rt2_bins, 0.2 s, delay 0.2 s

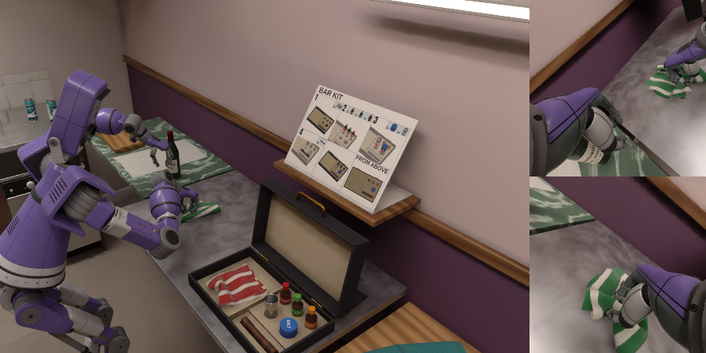R 516 3 25, 4 0 -100, 100 0 4, 6, tips 15 30 124, 21 53 125, 4 50 125, -13 47 121. L 514 241 150, 0 0 -100, -91 42 0, 24, tips 15 -27 124, 21 -66 125, 4 -66 125, -13 -67 122. Base. Camera -170 -1491 1077, 51 71 -48, 81 -59 0

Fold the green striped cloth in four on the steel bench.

0 128 128 138 128 128 128 255 128 128 128 128 128 128 128 127 128 128 128 128 128 128 128 128 128 128 189 128 128 128 128 128 128 128 128 128 128 128 128 128 128 128
